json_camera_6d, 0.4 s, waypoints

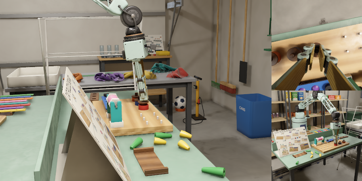R 34 19 1407, 16 97 18, -16 21 -97, 13. Base. Camera 396, -2 -98 -20
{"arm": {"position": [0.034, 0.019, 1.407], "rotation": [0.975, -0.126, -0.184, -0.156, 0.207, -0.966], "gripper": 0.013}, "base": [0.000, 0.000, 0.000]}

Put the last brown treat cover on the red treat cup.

{"arm": {"position": [0.035, 0.030, 1.411], "rotation": [0.977, -0.124, -0.176, -0.148, 0.203, -0.968], "gripper": 0.000}, "base": [0.000, 0.000, 0.000]}
